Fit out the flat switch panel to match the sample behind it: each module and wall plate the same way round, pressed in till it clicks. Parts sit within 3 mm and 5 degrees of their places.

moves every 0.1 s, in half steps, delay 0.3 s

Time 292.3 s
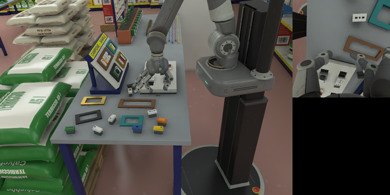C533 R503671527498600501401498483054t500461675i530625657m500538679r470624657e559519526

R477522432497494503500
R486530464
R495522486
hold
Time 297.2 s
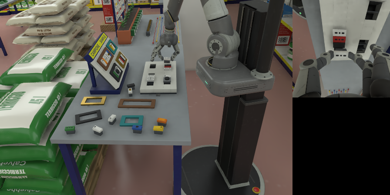C533 R524672626491599511401490509038t500467675i530595677m500529678r470595676e554527561

R500498500
hold
hold
hold
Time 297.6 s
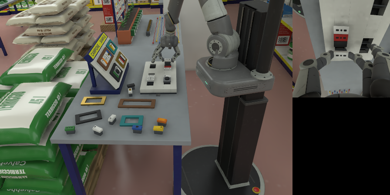C533 R524675627491599512401490509038t500467675i530595677m500529678r470595676e552528563

R502506496499500501500
R502514493
R503512492500500503500
R505508493499500501500
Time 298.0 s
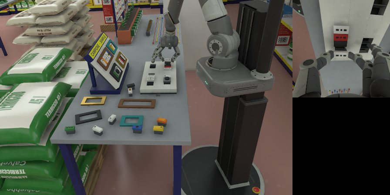C533 R524675627491599513401489509038t500467675i530595677m500529678r470595676e552528563

R501504501492500497500
R497506508483500493500
R497506505486500494500
hold
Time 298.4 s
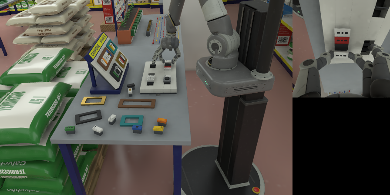C533 R525677626490599512401488509038t500467675i530595677m500529678r470595676e553529564

hold
hold
R498504504496500498500t500512497m500482495
R498508504493500498500t500504499m500494498
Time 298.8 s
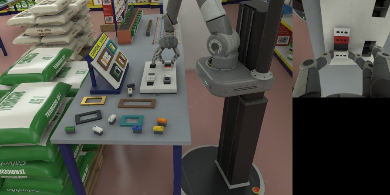C533 R524678627493600503401493510038t500467675i530595677m500529678r470595676e550531567

R498506504496500498500t500499500m500501500
Rt500498500m500502500
R499496499t500496500m500502500
R501488499t500496500m500503500
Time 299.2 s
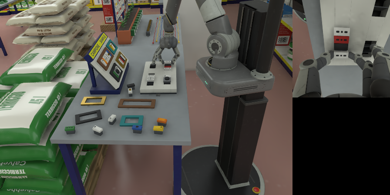C533 R524679627494600501401494510039t500467675i530595677m500530678r470595676e549532569

R507470499499500496500t500494500i500515492m500506500r500515492
R517458498499500490500t500496500i500517491r500519489
R533468498499500484500i500517490r500519489
R544490495498500480500i500513490r500516489
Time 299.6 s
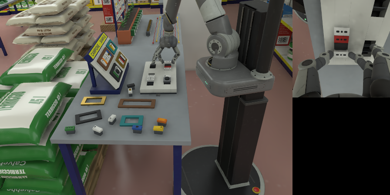C533 R525677627495600500401495510047t500463675i530595677m500533678r470595676e549532568

R533506498i500510492r500512491
R516514499i500511491
R504518499r500504496
R501522499i500505496r500503497
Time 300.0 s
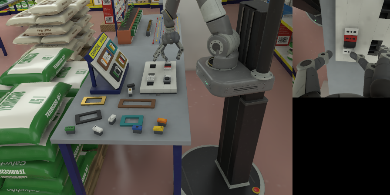C533 R532672627506600499401506510054t500460675i530615665m500538678r470618663e549530563

R501522499r500503497
R501520499r500505496
R503522500500500497500
R503522500
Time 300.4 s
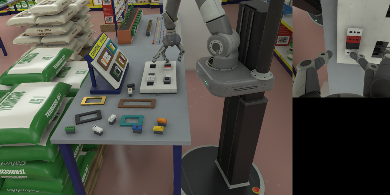C533 R533676627506600499401506510054t500460675i530625657m500538677r470621660e547531565

Rm500500502r500501499
hold
hold
Rm500501503
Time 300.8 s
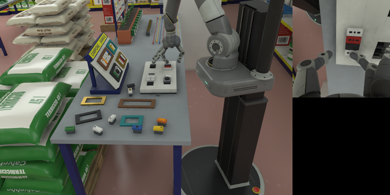C533 R533678627506600500401506510054t500460675i530625657m500537676r470625656e547532567

R504512499
R504500499m500501503
R502486496
R486472475
R470462449m500499499
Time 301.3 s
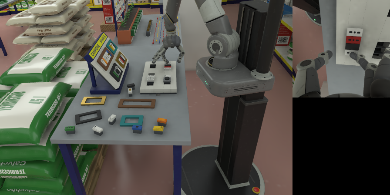C533 R533678627505600500401505510054t500460675i530625657m500537677r470625657e547532567

R453474421500498500500
R441490402
R436498396500498503500m500500499
R433498393500496503500
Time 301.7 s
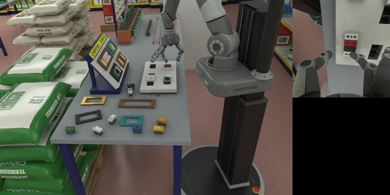C533 R530672621507600500401507510055t500460675i530625657m500538680r470625657e548529560

R436500393500496503500
R436500393498498504500
R435500395498498504500
R438500395
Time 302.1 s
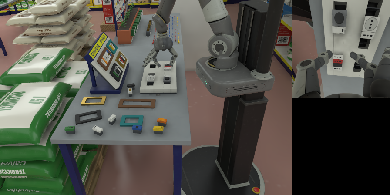C533 R516671598505600500400505508054t500460675i530625657m500537678r470625657e549524548

R436500393498496504500
R435500395498496504500
R433500396498496504500
R429500397498496504500
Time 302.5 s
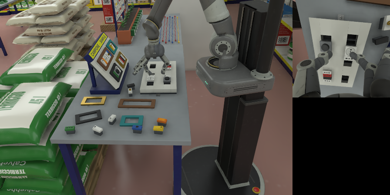C533 R503671577503600501400503507054t500460675i530625657m500537678r470625657e548523538

R426500403498496504500
R420500408498496504500
R413500415500498506500
R407500417500496506500
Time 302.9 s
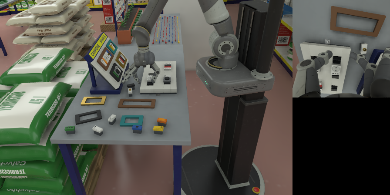C533 R486671551500600501400500504054t500460675i530625657m500537678r470625657e544524530

R405500421498496504500
R402500427498498504500
R399500427498496507500
R401500425
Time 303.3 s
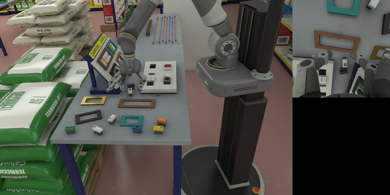C533 R467671531498600501400498501054t500460675i530625657m500537678r470625657e535529523

R402500427500498506500
R400500428500496506500
R400500428500496506500
R400500428
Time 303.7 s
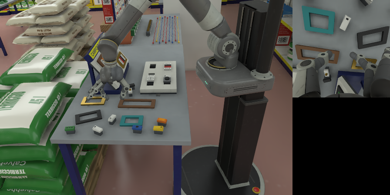C533 R444671514495600500400495499054t500460675i530625657m500537678r470625657e523537516

R401500425498498504500
R400500428498496507500
R410504436
R419506443
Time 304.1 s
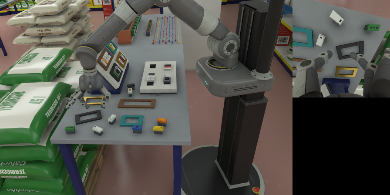C533 R422671497493600500400493497054t500460675i530625657m500537678r470625657e511550508

R434514454498498504500
R455528468
R475526485
R490512495500500503500
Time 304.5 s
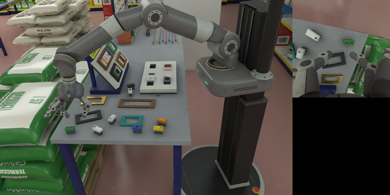C533 R402671482491600500400491495054t500460675i530625657m500537678r470625657e499570501

hold
hold
R500500503
hold
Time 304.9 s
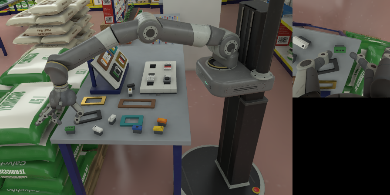C533 R395676477490600500401490495054t500460675i530625657m500537678r470625657e495580499

hold
hold
R500516500
R499534501
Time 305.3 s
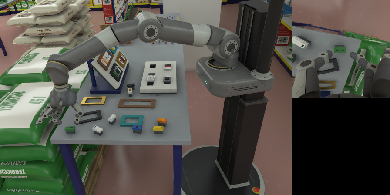C533 R395676477490599499401490495054t500460675i530625657m500537678r470625657e495580499

R499538501
R499532501t500503500m500496500
R500524500t500504500m500495500
R500516500m500495500
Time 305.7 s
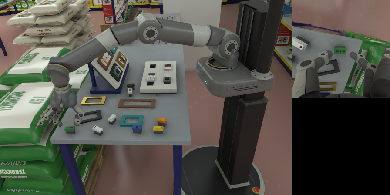C533 R396680477490599499401490495054t500460675i530625657m500537678r470625657e495582499

Rt500504500m500495500
Rt500504500m500495500
Rt500504500m500495500
Rt500499500m500499500
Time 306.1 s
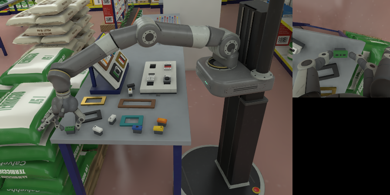C533 R395685477490599499401490495047t500463675i530625657m500533678r470625657e494585499

Rt500505499i500498501m500491497r500497503
Rt500511497i500495505m500482494r500493506
R500496500t500516496i500493506m500477492r500493506
R500470500500506500500i500492506r500492506
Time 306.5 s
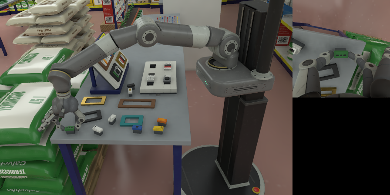C533 R395685478490599499401490495042t500465676i530625657m500531678r470625657e494585499

R505440503500514500500t500516496i500492506m500478493r500492506
R530428521501530501500i500492506r500492506
R559436541503546500500i500492505r500492505
R578456554503556500500i500492505r500492505
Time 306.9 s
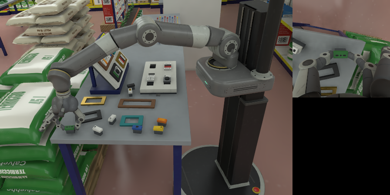C533 R395683477490599500401490497039t500466675i530618663m500528677r470618663e494583499

R587482561501562499500i500492505r500492505
R593496564503566497500i500492505r500492505
R594498569503570497500i500492505r500492504
R596500567503572497500e549454480
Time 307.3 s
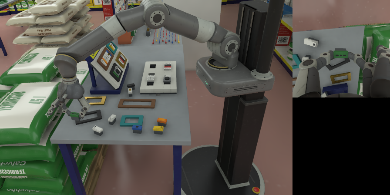C533 R406670485489599504405488528039t500466675i530608670m500528677r470608670e504563498

R591500566504574496500e545464478
R589500563504574496500i500499500r500496501
R587502564504574496500
R586502565503572495500
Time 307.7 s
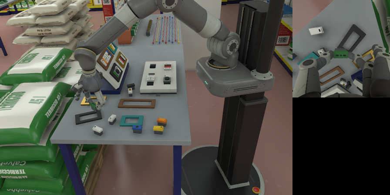C533 R425669499492599509428488568039t500466675i530600674m500528677r470600674e516549496

R585500561503572495500i500498500
R585500561503574495500
R584500564502574496500i500497501
R584502564502574496500
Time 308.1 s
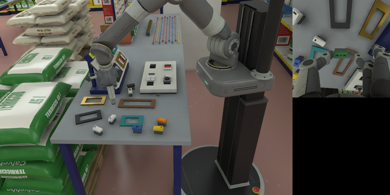C533 R447669515502599513483488598039t500466675i530598675m500528677r470595676e525542494

R586502565500574494500
R589500566500572494500
R590500567500572494500
R593500570499572496500
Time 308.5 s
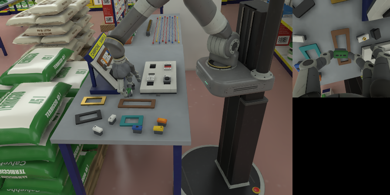C533 R464669527510599510532487594039t500466675i530595676m500528677r470594676e530537495

R594500572499572496500
R595500570499568496500
R595500570499564496500
R594504569500560497500
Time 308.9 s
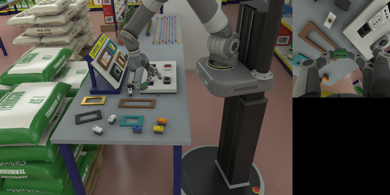C533 R487669544517599500582486556039t500466675i530595676m500528677r470594676e533533501

R589510566500554497500
R565522549500536497500
R535532527500514497500
R514524509
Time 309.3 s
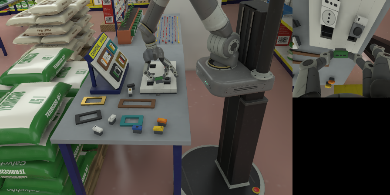C533 R508670559516598490598485508039t500466675i530595676m500528677r470594676e535530508

R504510502501500499500
hold
hold
hold
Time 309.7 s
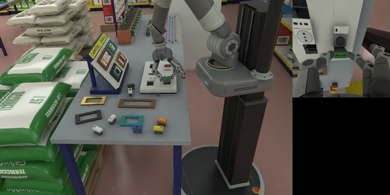C533 R518675566515598487598483492039t500466675i530595676m500528677r470594676e529533514

hold
R500506503500498500500
R498512507500498503500
R495510507
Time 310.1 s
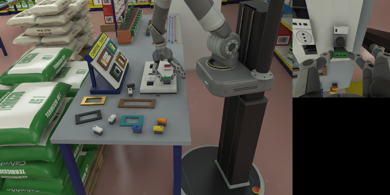C533 R518675566515598487598483492039t500466675i530595676m500528677r470594676e529533514

R496506504
R500506497508500503500
R503506492517500507500
R503502495514500506500
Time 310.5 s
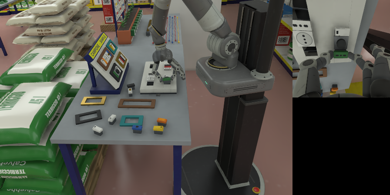C533 R518677567515598487598484493039t500466675i530595676m500528677r470594676e527534515

hold
hold
R500500500
hold
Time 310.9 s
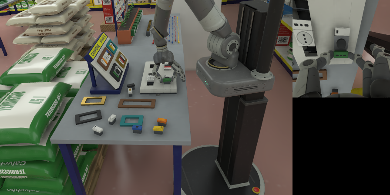C533 R518678567511599495599488491039t500467675i530595676m500528677r470594676e530533511

R500500497
hold
hold
R500504497504498502500t500512497m500483496
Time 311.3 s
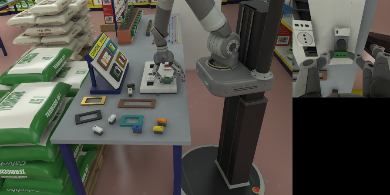C533 R518678567511599496599489491039t500467675i530595676m500528677r470594676e530532511

R502508496507498502500t500504499m500494499
R502506496504500502500t500499500m500501500
R501502499t500498500m500502500
R500496500t500496500m500502499
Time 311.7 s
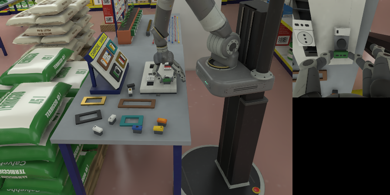C533 R518679566511599497599489492039t500467675i530595676m500529678r470594676e531532510

R500488500t500495500m500503499
R494470500501500504500t500494500i500514493m500506500r500513493
R486458502502500511500t500497500i500520489r500520489
R469470504502500520500i500522486
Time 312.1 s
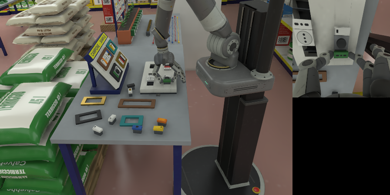C533 R518679566510600499599490491044t500464675i530595676m500532678r470594676e532532509

R454492506501500526500i500516489r500517488
R464506508502500517500i500511491r500512491
R486512505i500507494
R494518500r500505496
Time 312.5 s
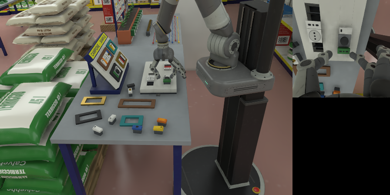C533 R514672566501600500600499491053t500460675i530612667m500537678r470611667e541527510

R497520500
R500520500i500501499r500502499
R501520499m500501501
R499520499
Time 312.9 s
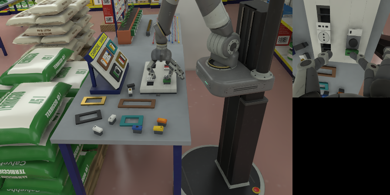C533 R509674567494600501599506491053t500460675i530623658m500537678r470623658e540527514

R499518499m500502502
Rm500502503
hold
hold
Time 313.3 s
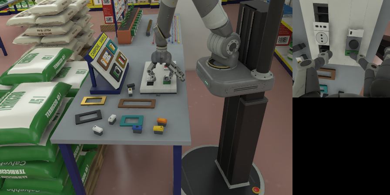C533 R509678568494600501599506491053t500460675i530624657m500537676r470625657e536528515

R496498498500500506500m500504504
R496480498500498506500t500503500m500500503
R499460499500488503500t500511501m500490501
R500444500499472501500t500503500i500499501m500492498r500499501
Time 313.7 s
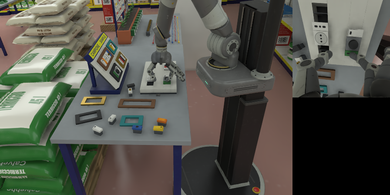C533 R510678568495600501600505491052t500460675i530624657m500536676r470625657e536529514

R499448501500452500500t500509498i500496504m500484495r500496503
R496458501502434496500t500505500i500501500m500495499r500500499
R490464501500426494500t500505499i500500501m500494499r500500499
R483468502502426496500t500509498i500495504m500489497r500496504
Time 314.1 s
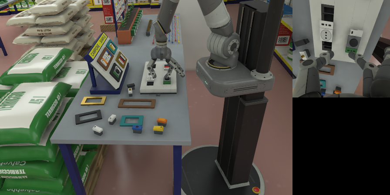C533 R509670567494600500600506502042t500466676i530624657m500531679r470625657e546524514

R479474503502426496500t500500501i500500499m500500501r500502499
R474478501502426496500t500505499i500499500m500494499r500497503
R472484501503428497500t500498502i500505496m500508503r500503497
R472486501504426499500
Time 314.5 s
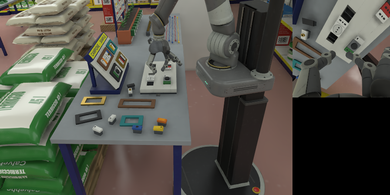C533 R507661568497600498584504554027t500472675i530623659m500522676r470623658e555520519

R472490501504426499500
R472492501504426499500i500505496
R472496501504428499500m500501500r500505496
R472496501503428500500
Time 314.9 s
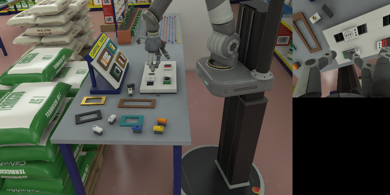C533 R501657568500600500540500591028t500473675i530620661m500524677r470620661e556520522

R473496503504426502500i500502498
R473498503504426502500r500501499
R473498500504426502500
R472500501503428503500i500503497
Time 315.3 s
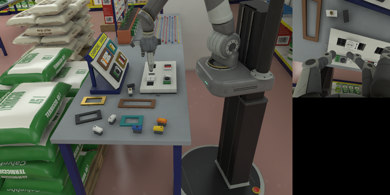C533 R494656568500600503484497599031t500472676i530623659m500526678r470624658e554520523

R473500503503428503500
R474500504503426506500
R473500503503426506500
R473500503501426504500
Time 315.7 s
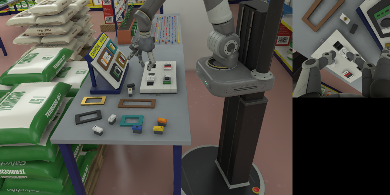C533 R488656569496600505432494573031t500472676i530622659m500526678r470625657e553521525

R473502503501426504500
R474504504500426506500
R473504503498428504500
R471504504498428504500
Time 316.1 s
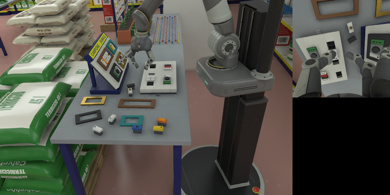C533 R482656569490599503403490524031t500472676i530622659m500526678r470625657e551521528

R471506504498426504500
R471508504497426505500
R473512503496426504500
R471516504496426504500
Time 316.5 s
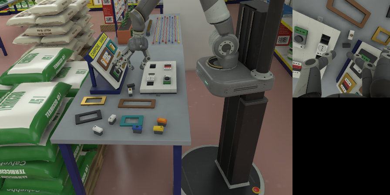C533 R475657570488599496406487467031t500472676i530622659m500526678r470625657e547523533

R474520504496426504500
R477524504497426503500
R481528503497426503500e459528529
R484532501496426501500
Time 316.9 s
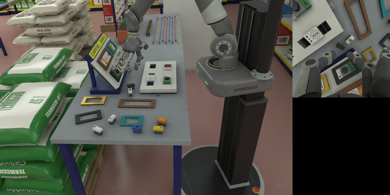C533 R469659570490599486440483422031t500472676i530622659m500526678r470625657e540527540

R490538501494426500500
R496542501494432500500
R499544501497456500500
R500544500499480501500
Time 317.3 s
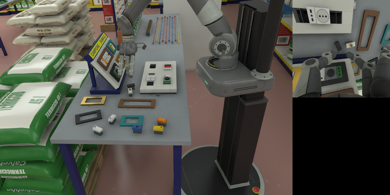C533 R465665571499598480494480402031t500472676i530622659m500526678r470625657e531533547

R500528497501492501500
hold
hold
hold
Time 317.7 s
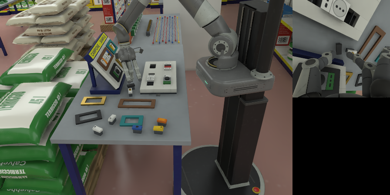C533 R465675571507597478529477407031t500472676i530622659m500526678r470625657e524540553

hold
hold
hold
R503500497492504521500
